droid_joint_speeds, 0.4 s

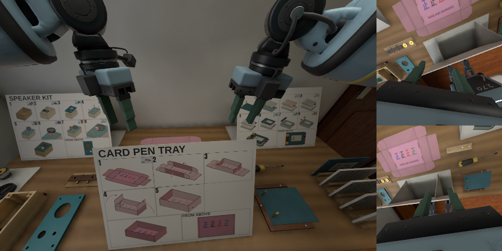R joints 138 39 -81 100 -68 101 -116, 482 -163 1086, 0 13 -99, 1 -99 -13, 41. L joints 150 32 -98 92 127 -100 27, 469 148 1095, -18 -5 -98, -54 -83 14, 67. Torso joints 370. Base. Camera 213 -4 1283, 78 -4 -63, -5 -100 0

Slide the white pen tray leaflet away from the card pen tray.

[-0.39, -0.14, -0.01, -0.44, -0.21, -0.36, -0.38, 0.85, -0.20, -0.22, 0.18, -0.24, 0.09, -0.08, -0.55, 0.46, 0.000, 0.000, 0.000, 0.000]
